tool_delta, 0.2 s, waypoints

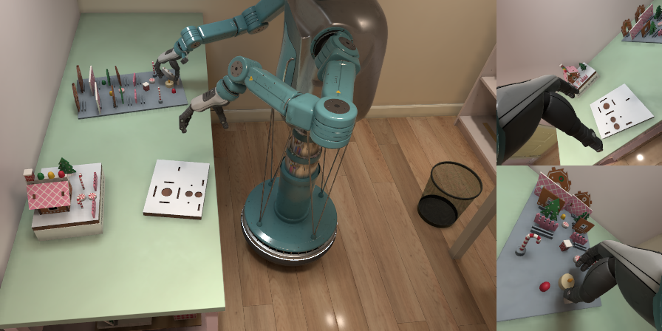R -271 1103 1514, 0 100 0, -96 0 27, 51, tips 15 14 124, 21 80 125, 4 80 125. L -77 849 937, 0 100 0, 99 0 11, 96, tips 15 12 123, 21 -106 124, 4 -106 125. Base. Camera 1162, 4 73 68, 100 -6 0

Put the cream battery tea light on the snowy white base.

R500500520500500500499t500500500i500500500m500500500 B500500500
